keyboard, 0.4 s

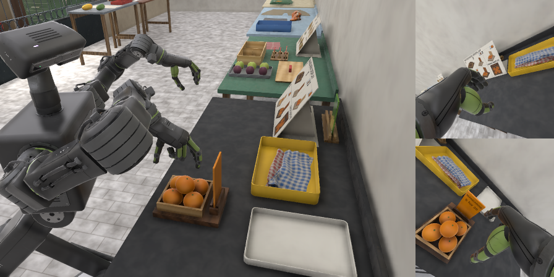R -97 495 715, -2 100 -3, 99 2 -12, 96, tips 15 -12 123, 24 105 124, 6 106 125, -10 40 66, -22 39 59. L -80 426 1132, 30 95 8, -93 31 -22, 42, tips 15 -18 125, 21 -75 125, 4 -75 125, -12 -75 121, -28 -78 109. Base. Camera 711, -1 51 86, 100 2 0

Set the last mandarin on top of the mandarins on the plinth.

R> a12 r45 s59 i2 e4 j2 L> x1
